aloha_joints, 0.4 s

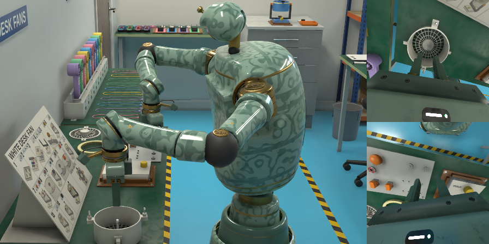R joints 104 44 -105 134 109 -95 104, 364 -154 72, 1 0 -100, -27 96 0, 38. L joints 90 60 -76 96 123 -116 71, 522 358 115, -1 0 -100, -4 -100 0, 28. Torso joints 245. Base. Camera 577 1683 807, -17 -93 -33, -98 17 1
[1.567, 1.053, -1.327, 1.677, 2.149, -2.016, 1.239, 0.25, 1.820, 0.764, -1.839, 2.345, 1.911, -1.650, 1.811, 0.34, 0.245, 0.000, 0.000, 0.000]

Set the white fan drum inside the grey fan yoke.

[1.568, 1.053, -1.328, 1.678, 2.149, -2.017, 1.240, 0.25, 1.781, 0.897, -1.814, 2.355, 1.901, -1.678, 1.398, 0.34, 0.245, 0.000, 0.000, 0.000]
